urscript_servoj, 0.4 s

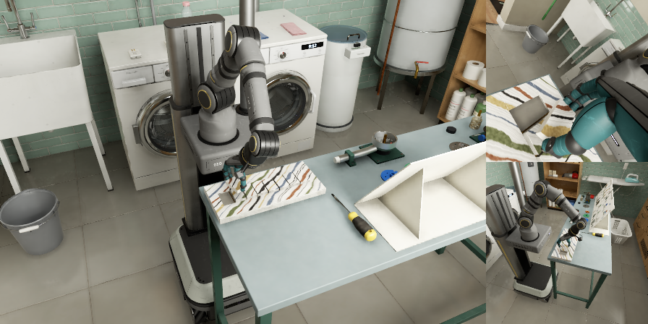R joints -23 27 -28 103 -2 87 156, 369 -50 72, 0 0 -100, -95 -32 0, 52, tips 13 6 104, 18 70 105, 3 70 105. Torso joints 538. Base. Camera 1200 -348 823, -74 29 -61, 37 93 -1
servoj([-0.3985, 0.4697, -0.4905, 1.8058, -0.0393, 1.5108, 2.7219])
rq_move(92)
set_thumb([0.013, 0.006, 0.104])
set_index([0.018, 0.070, 0.105])
set_middle([0.003, 0.070, 0.105])
set_torso([0.538])
set_base([0.000, 0.000, 0.0000])

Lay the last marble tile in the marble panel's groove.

servoj([-0.2842, 0.5732, -0.5417, 1.7567, 0.1040, 1.5074, 2.8087])
rq_move(139)
set_thumb([0.014, 0.017, 0.104])
set_index([0.018, 0.062, 0.104])
set_middle([0.003, 0.066, 0.104])
